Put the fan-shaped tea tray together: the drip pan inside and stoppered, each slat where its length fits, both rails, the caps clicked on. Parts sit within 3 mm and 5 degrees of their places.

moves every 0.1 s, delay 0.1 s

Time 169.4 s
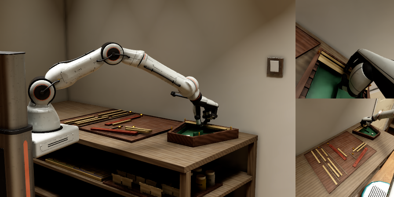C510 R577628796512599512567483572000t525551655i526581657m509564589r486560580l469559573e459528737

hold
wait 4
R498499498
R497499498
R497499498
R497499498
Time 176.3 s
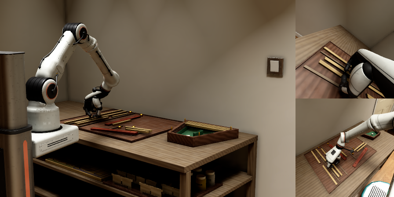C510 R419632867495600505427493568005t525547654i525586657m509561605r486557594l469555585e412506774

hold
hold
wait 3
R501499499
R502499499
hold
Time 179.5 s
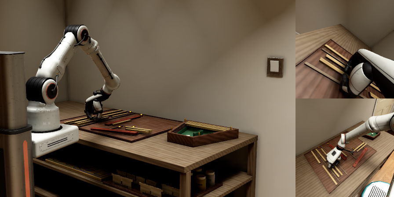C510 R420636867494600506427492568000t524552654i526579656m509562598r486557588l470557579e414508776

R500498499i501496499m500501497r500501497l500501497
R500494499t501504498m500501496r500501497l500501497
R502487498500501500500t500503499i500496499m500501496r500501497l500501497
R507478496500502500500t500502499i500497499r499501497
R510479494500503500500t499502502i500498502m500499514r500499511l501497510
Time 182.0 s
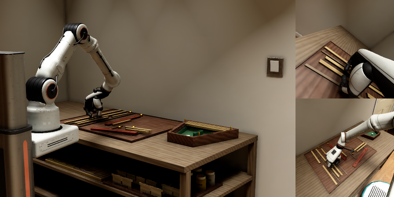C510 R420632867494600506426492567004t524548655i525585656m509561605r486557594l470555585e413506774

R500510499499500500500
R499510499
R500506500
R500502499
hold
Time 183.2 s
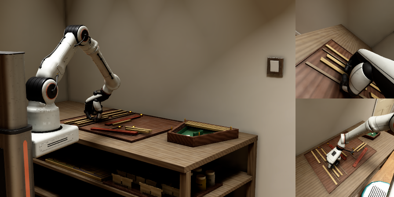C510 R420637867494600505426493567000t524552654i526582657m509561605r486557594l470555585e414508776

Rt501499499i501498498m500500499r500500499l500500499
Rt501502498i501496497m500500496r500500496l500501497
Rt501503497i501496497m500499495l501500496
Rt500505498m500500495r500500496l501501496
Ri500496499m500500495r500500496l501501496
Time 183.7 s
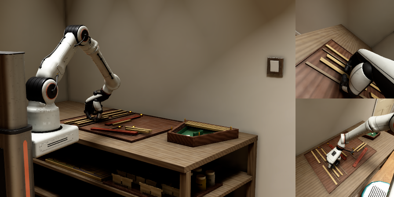C510 R420637867494600505426493567000t525551654i526581656m509561602r486557591l470556582e414508776

Rm500500495r500500496
Rm500500496r500501496l500501497
Ri501495498m500500496r500501496l500501497
Rm500500496r500501496l500501497
R500497499
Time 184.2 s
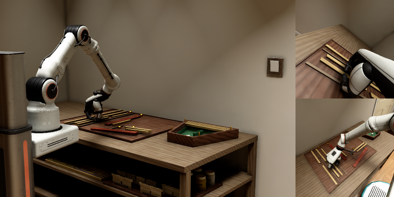C510 R420637867494600505426493567000t524551654i526581657m509561594r486558585l470558576e414508776

R500493499m500501497r500501497l500501497
R503486498500501500500
R507479496500502500500m500502498r499502498l500501498
R516474492501504501500
R526472486501507501500
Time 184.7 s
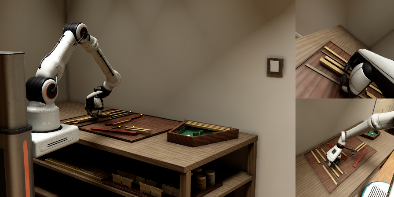C510 R422630866494600505428492569000t524551654i526581657m509563590r486560580l469559572e413505774

R536472481500511501500r500502499
R541473479500512501500
R544479478500512500500
R546485477500513500500
R546492476500513500500
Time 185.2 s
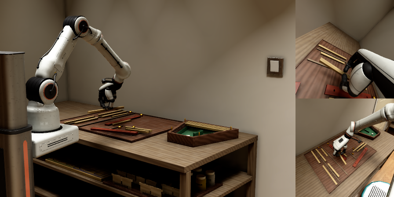C510 R443617855494600508444490582000t524551654i526581657m509563589r486561579l469559572e416497761

R547497476500514500500
R546499477500514500500
R546499477500513500500
R546500476500513500500
R546500477500513499500
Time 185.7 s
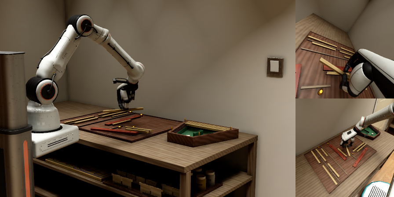C510 R468615843495599510467488594000t524551654i526581657m509563589r486561579l469559572e422496753

R547499476501514499500
R546499477501514499500
R546500476500513499500
R546500477500513499500
R545500478501514499500
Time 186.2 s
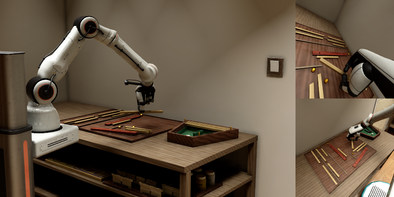C510 R494616830497599513492487599000t524551654i526581657m509563589r486561579l469559572e430498747

R545500477501514499500
R545499477501514499500
R545499478500513499500
R545500477500513499500
R545499477501514498500
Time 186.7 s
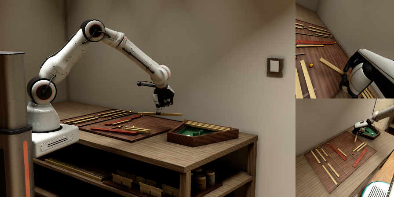C510 R517616819500599514515486598000t524551654i526581657m509563589r486561579l469559572e437502742

R545499477501514498500
R546499478500514498500
R546499478500513498500
R545499478501513498500
R546499478501514498500
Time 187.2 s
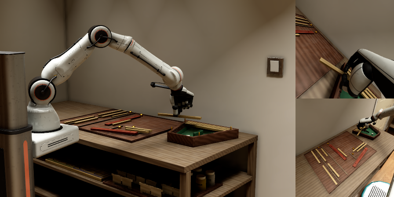C510 R546616805505599515541485590000t524551654i526581657m509563589r486561579l469559572e446508738

R545499478500514498500
R543500480500513498500
R540502481500512498500
R531507485500510498500
R521513490500507498500
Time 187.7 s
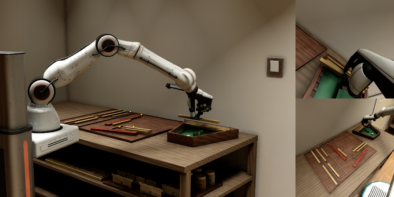C510 R569617793508599514561484577000t524551654i526581657m509563589r486561579l469559572e454518735

R510515496500504498500
R503511500
R499505501
hold
hold
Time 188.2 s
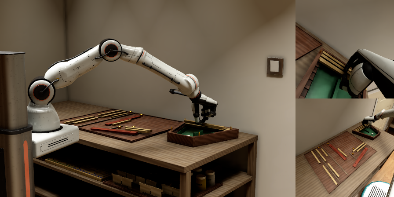C510 R574623791510599514565483574000t524551654i526581657m509563589r486561579l469559572e458523734

R499498501500500499500
R499499500
hold
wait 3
R498498500
R497498501
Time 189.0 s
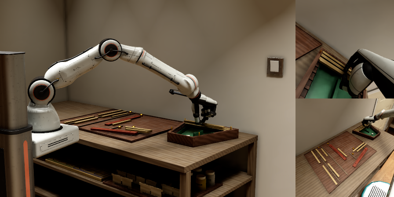C510 R574623791511598513565483574000t524551654i526581657m509563589r486561579l469559572e457523734

hold
hold
hold
R498501500501500501500
R498503500
R498507500
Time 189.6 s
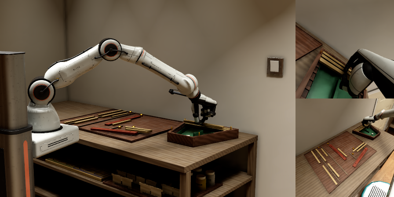C510 R573624792510598514565483574000t524551654i526581657m509563589r486561579l469559572e457523734

R498508501501500500500
R498506500
R498503499
hold
hold
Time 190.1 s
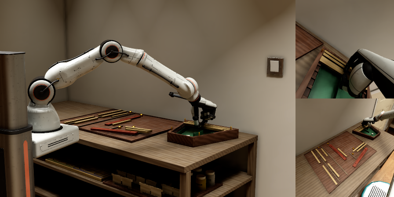C510 R573627792510598515565482574000t524551654i526581657m509563589r486561579l469559572e458525734

hold
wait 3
R499499498500501501500
hold
R498500498
R498499498
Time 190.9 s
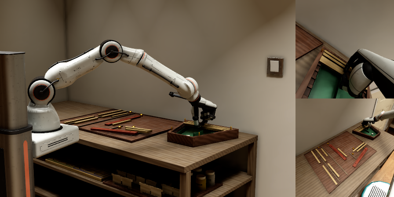C510 R573627791509598515566483573000t524551654i526581657m509563589r486561579l469559572e458525734

R498499498
R498499498
R497499498
hold
R498499499
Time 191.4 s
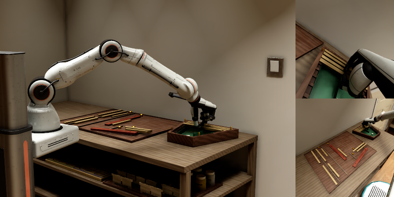C510 R572628790509598515566483573000t524551654i526581657m509563589r486561579l469559572e458524734

hold
R499500500
hold
R499500500
hold
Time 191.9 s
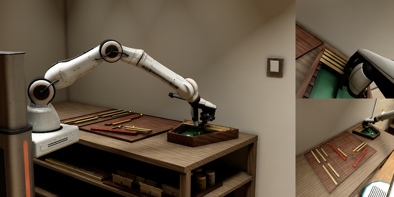C510 R572628790509598515566483573000t524552654i526581657m509563589r486561579l469559572e458524734

R499500500
hold
hold
Rt502504499i501495497
hold
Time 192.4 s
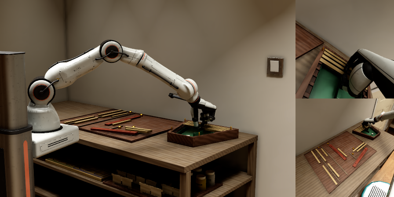C510 R572629791509598515566483573000t524552654i526581657m509563589r486561579l469559572e458525734

hold
Rt500502499i500498499
Rt500500499i500500501
Rt500499499i500501500
Rt500498500i500502500
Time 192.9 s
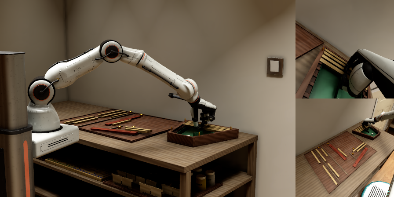C510 R572629791509598515566483573000t524551654i526581658m509563589r486561579l469559572e458525734

Rt500496500i500505499m500499504r500499502l500499502
Ri499504500m500499508r500500505l501496504
Rm500499508r500498505l500498506
Rm500500509r500497509l501499504
R498496500m499500508l501499508
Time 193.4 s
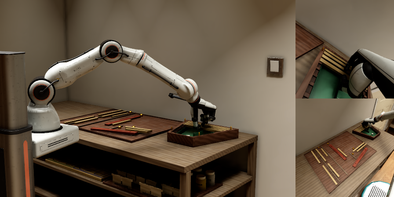C510 R572629791509598515566483573005t524548654i525586657m509562597r486560584l469556576e458525734

R497491501500501500500m500499505r500498506l501499506
R495483506499503500500m500500503r500500503l501499505
R491476513499505500500i500500499r500500503
R486476521499507500500
R482483524499508500500
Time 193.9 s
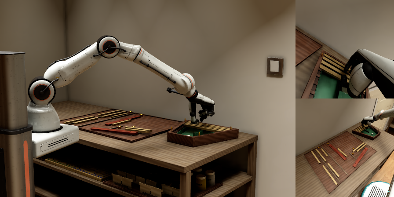C510 R570621795510599514570483569005t524547654i525586657m509562605r486557593l470555585e455520736

R481491524499508500500
R482496522499508500500
R484498520499507500500
R485498518499506501500
R487498515499505501500
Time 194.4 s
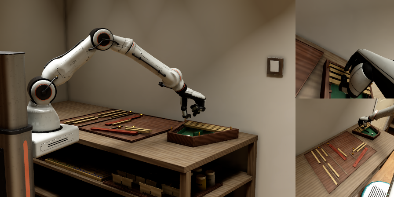C510 R561618807511599511580485558005t524547654i525586656m509562605r486557594l470555585e447511742

R488499512499504500500
R489499510500504500500
R489499510500503500500
R491499508499503500500
R491499508499503500500
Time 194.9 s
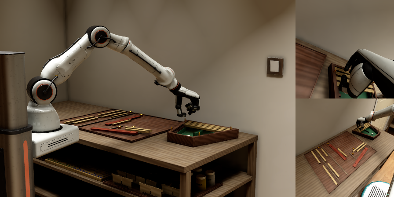C510 R556618813511599510584486552005t524547654i525586656m509562605r486557594l470555585e443509746

R492498507500503500500
R492499507
R493499507500502500500
R493499506500502500500
R493498505500502500500
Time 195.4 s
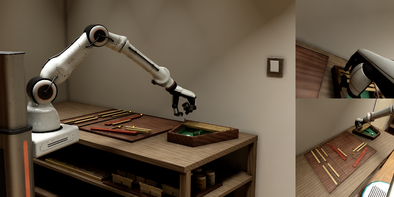C510 R552618817511599509587486548005t524547654i525586656m509562605r486557594l470555585e440508749

R493498505500502500500
R493498506500502500500
R493499505499502500500
R493499505499502500500
R493499505500502501500
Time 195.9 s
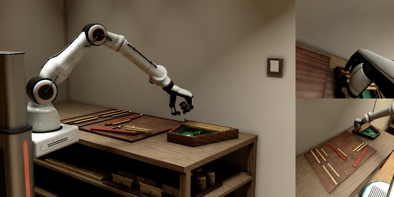C510 R549618820511599508588487545005t524547654i525586656m509562605r486557594l470555585e438507751

R493499506500502501500
R493499506500502500500
R492499506500502500500
R491499506500502500500
R490499507500503500500
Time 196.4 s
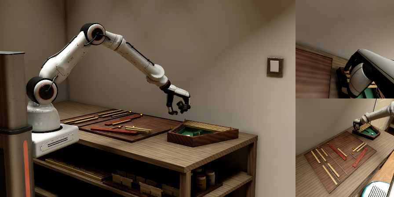C510 R545618824511599507590487541005t524547654i525586656m509562605r486557594l470555585e436506753

R489499508499503500500
R489498509499503500500
R487498511500504500500
R485499512500505500500
R481499514500505501500
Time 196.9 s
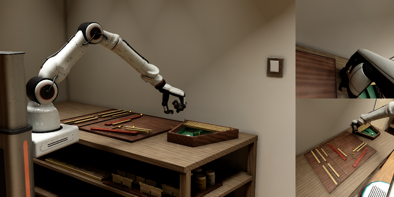C510 R539618829511599506593488535005t524547654i525586656m509562605r486557594l470555585e433505755

R476499517499506501500
R470499522499508501500
R463499527499510501500
R458499529499511501500
R453499530499511501500
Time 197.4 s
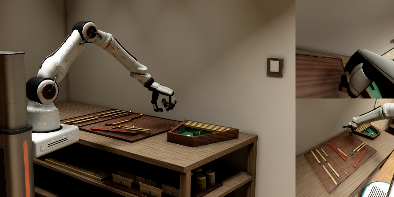C510 R524618841510599504597490520005t524547654i525586656m509562605r486557594l470555585e426504762

R452499529499511501500
R451499528499511501500
R451500526499511502500
R450500524499511502500
R450500523499511502500
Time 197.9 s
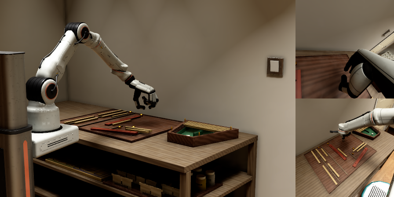C510 R498618856509600501600491499005t524547654i525586656m509562605r486557594l470555585e415505772

R448500522499510502500
R449500519500510502500
R448500518500511503500
R447500516499511503500
R446501514499510503500
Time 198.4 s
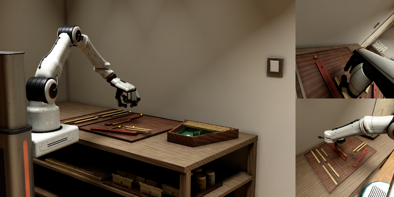C510 R473618867508600500598493480005t524547654i525586656m509562605r486557594l470555585e404509781

R446500513500510502500
R446500511500511502500
R446500509500511503500
R446501507500511503500
R445500505500511503500
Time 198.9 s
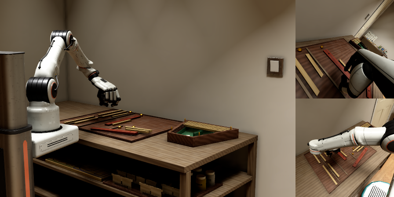C510 R441618874505600499591495458005t524547654i525586656m509562605r486557594l470555585e393514789

R445501503500511503500
R446502501500512503500
R447508498500511503500
R449516497500511503500
R458523496500510503500
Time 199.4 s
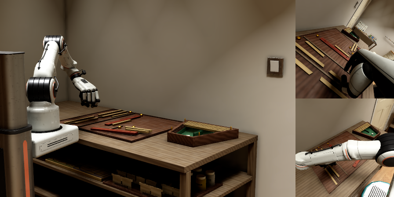C510 R414619876503600499581497441005t524547654i525586656m509562605r486557594l470555585e382521794

R470528496500507503500
R481526496500504502500
R492518497
R498509498
hold
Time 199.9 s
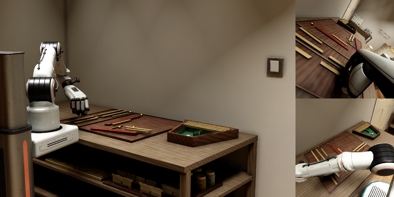C510 R399632875502600499574498432005t524547654i525586656m509562605r486557594l470555585e376529798

hold
hold
hold
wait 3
R502499498
hold
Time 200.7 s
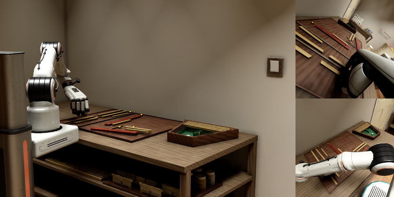C510 R399633875501600499574499432005t524547654i525586656m509562605r486557594l470555585e377529798

hold
R500499499
hold
R500500499
R500503499
R499506499501500501500
R499507499
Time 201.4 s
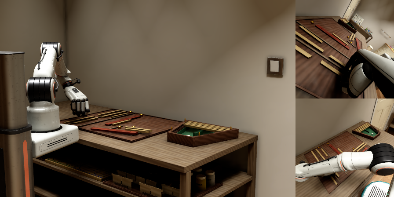C510 R399634875500600499574499432005t524547654i525586656m509562605r486557594l470555585e377530798

R500507498501501500500
R500505499
R500502499
R500500499
hold
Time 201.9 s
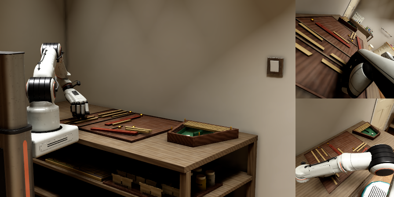C510 R399637875500600500573500432005t524547654i525586656m509562605r486557594l470555585e377531799

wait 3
Rt500505500i501495500
hold
Ri500495500
Rt500503500i500495500
Ri500495500
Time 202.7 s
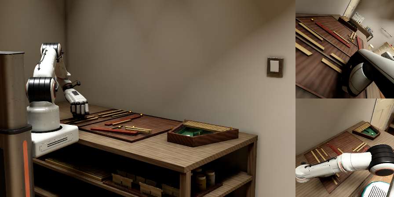C510 R399637875500600500573500432000t524551654i526582657m509562605r486557594l470555585e377531799

Rt500500499i500498498r500500499
Rt501502498i501496497m500500497r500500496l500501497
Rt501503498i501496497m500500495l501500496
Rt501505498i501495498r500500496l501501496
Rt500505498m500500495r500500496l501501496
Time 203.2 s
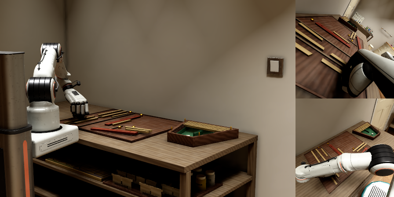C510 R399637875500600500573500432000t525551654i526580656m509562601r486557590l470556581e377531799

Rm500500496r500500496
Rm500500496r500501496l500501497
Rm500500496r500501496l500501497
R500497499m500500496r499501496l500501497
R500493499m500500496r499501496l500501497
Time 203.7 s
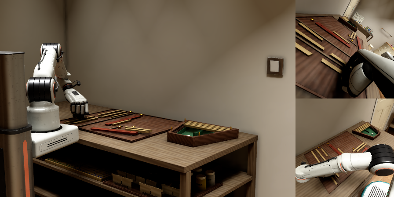C510 R399637875500600500573500432000t524551654i526580657m509562594r486558584l470558576e377531799

R503486499500499500500m500501496l500501497
R509478499500498500500
R519473500500496500500t501505498m500502498r500502498l500501499
R531471501499493500500
R541472501499490499500
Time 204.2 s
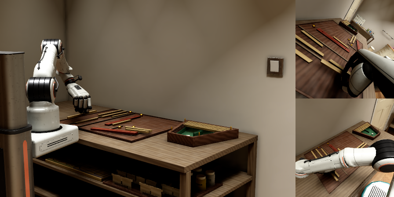C510 R405627875500600500576500435000t524551654i526580657m509564589r486560580l469559573e378526797

R547473500499489499500
R550477498499489498500
R552484496500489498500
R554491494500488498500
R554495492500488498500
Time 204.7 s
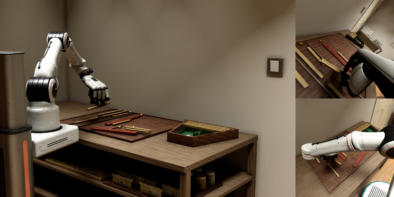C510 R428616875501600499587498451000t524551654i526580657m509564589r486560580l469559572e388516791

R554498490500489498500
R553499488500489498500
R554500486500489498500
R554499484500489498500
R552500482500489498500
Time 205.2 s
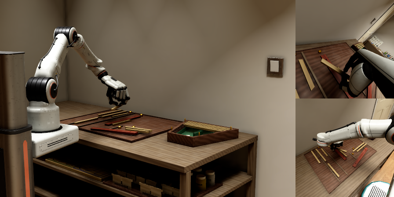C510 R458615870504600498596496471000t524551654i526580657m509564589r486560580l469559572e399510784

R552499481501489498500
R552500479501489498500
R551499477501489498500
R550500476501489498500
R549499475501489498500
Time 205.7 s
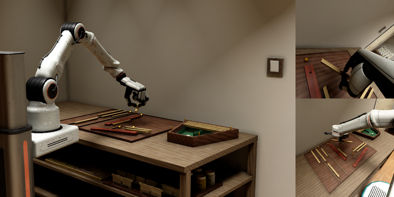C510 R487616859506600499600494492000t524551654i526580657m509564589r486560580l469559572e410505775

R548500473501489498500
R548500471501489498500
R546499470501489498500
R545500469501489498500
R544500468501489498500
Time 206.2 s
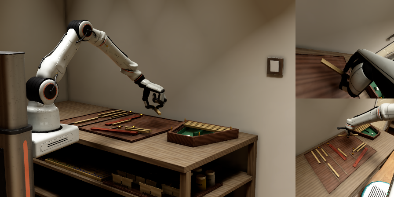C510 R516616843508600501598491516000t524551654i526580657m509564589r486560580l469559572e420502765

R542500467501489498500
R537499470502490498500
R530499475502492498500
R523499480501494499500
R518499484501495499500
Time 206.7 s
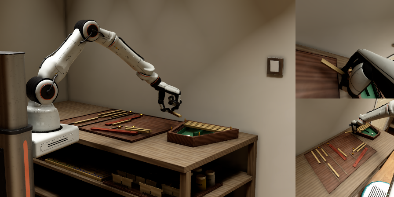C510 R536616828511599504593489534000t524551654i526580657m509564589r486560580l469559572e429502756

R514499486501495499500
R511499488500496499500
R510498490500497499500
R508498491501498499500
R508498492501498499500
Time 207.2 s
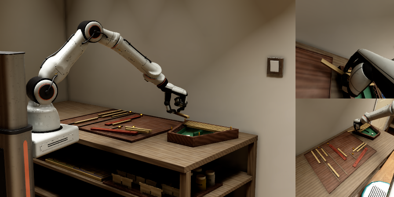C510 R543616822511599505590488541000t524551654i526580657m509564589r486560580l469559572e433503752

R507498492500498500500
R506498493500498500500
R505499493501498499500
R505499493501498499500
R505499493500498500500
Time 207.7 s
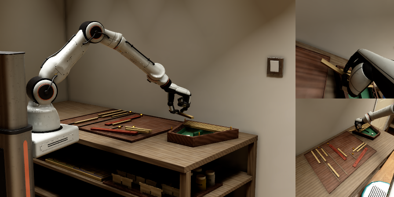C510 R547616818512599507588486545000t524551654i526580657m509564589r486560580l469559572e436504750

R505498494500498500500
R504499494500498500500
R504499494500498500500
R504499494500498500500
R504499494501498500500
